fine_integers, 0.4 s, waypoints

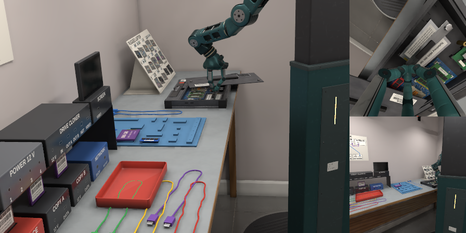R 443 175 51, 1 0 -100, 34 94 0, 0, tips 0 -7 152, 6 3 152, -6 3 152. Base. Camera -1426 1024 602, 90 -31 -31, -35 -94 -6
44303,17531,5061,5426,30870,4,0,0,-667,15248,574,331,15219,-561,324,15192,0,0,0

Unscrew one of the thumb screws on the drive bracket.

44361,17429,5071,17849,25723,236,1222,0,1014,14267,-1416,-863,13732,1426,-869,13709,-42,0,9
